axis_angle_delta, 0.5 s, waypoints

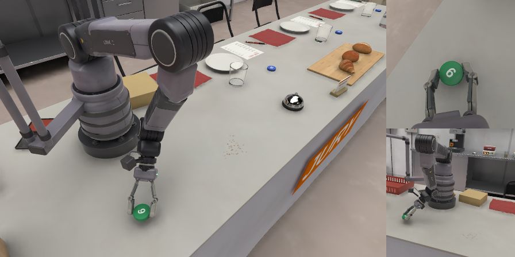R 206 -266 40, 4 -72 -69, -100 -6 1, 42. Camera 380 -555 590, -13 74 -66, 98 18 1

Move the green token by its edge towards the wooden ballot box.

position: -0.9 -0.2 -0.8; rotation: 0.44 0.34 -0.83 0.3; gripper: 3.2
